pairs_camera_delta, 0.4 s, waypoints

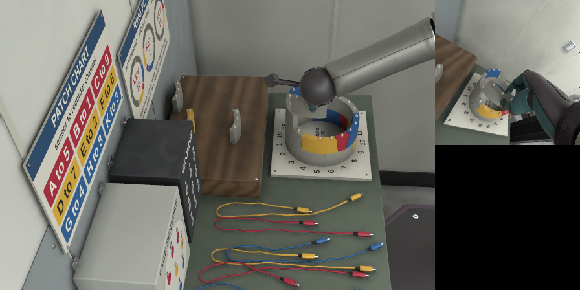R 232 -101 1344, 8 54 84, 25 -83 50, 4, tips 15 33 124, 16 60 125, 7 45 63, -10 43 56, -22 41 51. Base. Camera 1064, -7 -70 -71

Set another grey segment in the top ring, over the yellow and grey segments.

position x=+11 y=+11 z=+14 rotation rx=+0.0 ry=+4.8 rz=+5.4 grip=-4 thumb thumb_x=+2 thumb_y=+13 thumb_z=-4 index index_x=+2 index_y=-11 index_z=-3 middle middle_x=+0 middle_y=+0 middle_z=+0 ring ring_x=+0 ring_y=+0 ring_z=+0 little little_x=+1 little_y=-1 little_z=+1 | base forward=+0 left=+0 turn_left=+0.0
